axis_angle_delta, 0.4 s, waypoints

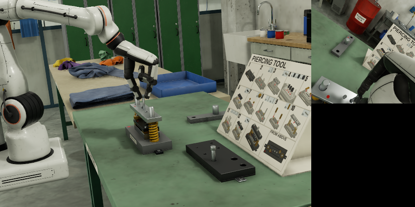R 465 -200 171, -1 0 -100, 100 -9 -1, 0, tips 22 50 177, 23 78 179, 9 64 89, -15 61 79, -31 60 72. Base. Camera 129 -1501 469, 27 93 -24, 95 -30 -9

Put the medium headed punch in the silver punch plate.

position: 0.0 0.0 -1.7; thumb: 0.2 1.1 -0.3; index: 0.2 -1.1 -0.4; middle: 0.0 0.0 0.0; ring: 0.0 0.0 -0.1; little: 0.1 -0.1 0.0
base: 0.0 0.0 0.0
